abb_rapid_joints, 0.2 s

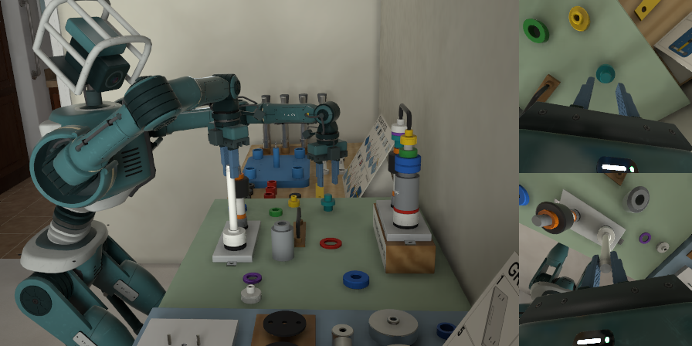R joints 125 27 -102 108 -60 84 34, 376 -60 218, 1 1 -100, 68 -73 0, 19. L joints 90 25 -86 49 -93 94 145, 620 236 92, 0 0 -100, 87 50 0, 40. Torso joints 287. Base. Camera 577 -1297 596, -10 95 -29, 99 9 -5
T_ROB_R: MoveAbsJ [124.6,26.6,-102.1,107.9,-59.8,84.4,33.9], vmax, fine, tool0;
T_ROB_R: g_MoveTo 19.2;
T_ROB_L: MoveAbsJ [90.3,24.8,-86.1,49.4,-92.5,93.5,144.5], vmax, fine, tool0;
T_ROB_L: g_MoveTo 39.8;
Set_torso [286.7];
Set_base [0.0,0.0,0.0];

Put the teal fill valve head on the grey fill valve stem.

T_ROB_R: MoveAbsJ [129.3,26.2,-107.3,107.9,-55.7,81.0,61.1], vmax, fine, tool0;
T_ROB_R: g_MoveTo 0.2;
T_ROB_L: MoveAbsJ [90.4,24.9,-86.1,49.6,-92.5,93.6,144.7], vmax, fine, tool0;
Set_torso [285.9];
Set_base [-0.2,0.1,0.0];
